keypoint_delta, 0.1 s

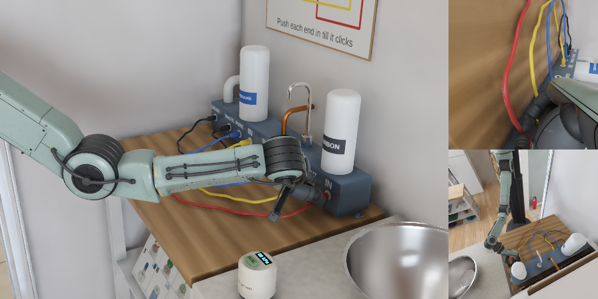R 208 573 983, 74 62 26, -46 17 87, 0, tips 24 42 127, 26 61 129, 8 53 77, -14 50 69. Base. Camera 1465, 0 41 91, 100 0 0

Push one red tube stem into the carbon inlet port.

R512498508502499496497501504t500514494i502488493m500501499r500501500 B500500500
